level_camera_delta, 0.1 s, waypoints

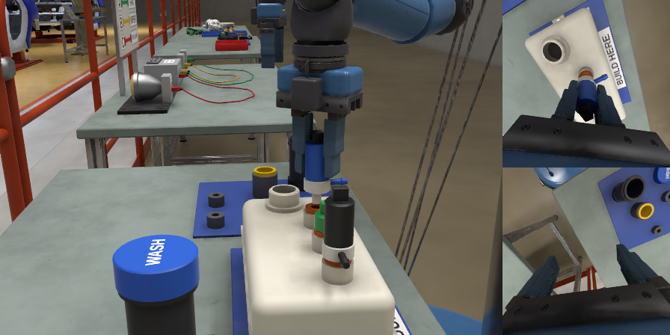R 46 146 1240, 0 100 0, -23 0 -97, 94. L 81 210 661, 0 100 0, 85 0 -52, 30. Base. Camera 400, -1 31 95, 100 2 0

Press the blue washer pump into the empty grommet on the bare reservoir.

R500500500 L500502500500509500470 B500500500
